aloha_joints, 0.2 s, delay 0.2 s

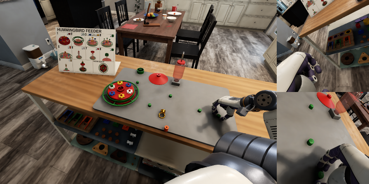R joints -41 28 70 118 68 -81 -23, 224 -583 30, -2 -1 -100, 99 -15 -2, 27, tips 15 26 124, 24 67 126, 6 68 125, -9 40 66, -21 39 59. L joints 61 92 -76 126 72 -36 16, 450 340 76, 8 -4 -100, -90 42 -9, 23, tips 17 -20 106, 16 -73 108, 6 -44 74, -10 -40 66, -21 -39 59. Torso joints 651. Base. Head -33 44. Camera 119 -45 547, 61 -39 -69, -54 -84 0
[1.069, 1.609, -1.323, 2.194, 1.248, -0.635, 0.275, 0.24, 0.017, -0.020, 0.106, 0.016, -0.073, 0.108, 0.006, -0.044, 0.074, -0.010, -0.040, 0.066, -0.021, -0.039, 0.059, -0.708, 0.488, 1.221, 2.063, 1.185, -1.418, -0.407, 0.28, 0.015, 0.026, 0.124, 0.024, 0.067, 0.126, 0.006, 0.068, 0.125, -0.009, 0.040, 0.066, -0.021, 0.039, 0.059, 0.651, 0.000, 0.000, 0.000, -0.573, 0.761]

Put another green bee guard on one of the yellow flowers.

[1.069, 1.609, -1.323, 2.194, 1.248, -0.635, 0.275, 0.24, 0.017, -0.020, 0.106, 0.016, -0.073, 0.108, 0.006, -0.044, 0.074, -0.010, -0.040, 0.066, -0.021, -0.039, 0.059, -0.709, 0.489, 1.224, 2.061, 1.188, -1.420, -0.409, 0.11, 0.015, 0.034, 0.124, 0.024, 0.057, 0.126, 0.006, 0.061, 0.125, -0.010, 0.041, 0.066, -0.021, 0.039, 0.059, 0.651, 0.000, 0.000, 0.000, -0.572, 0.761]
